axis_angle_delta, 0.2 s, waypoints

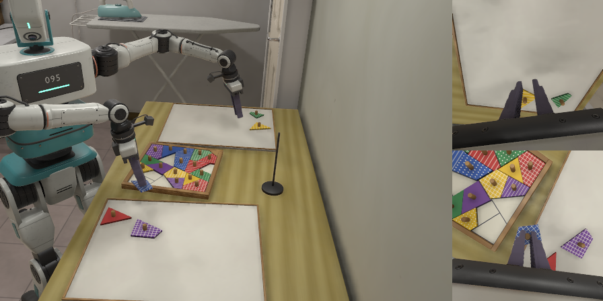R 441 107 82, 11 20 -97, 87 -49 0, 12. L 292 725 80, 12 22 -97, -88 48 0, 24. Base. Camera 1365 -478 832, -59 63 -51, 71 70 4

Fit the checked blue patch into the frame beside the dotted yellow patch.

right position: -3.3 3.8 -0.1; rotation: 0.00 0.00 1.00 7.5; gripper: 0.0
left position: -1.1 6.3 -0.1; rotation: 0.88 -0.46 -0.12 4.1
base: 0.0 0.0 0.0
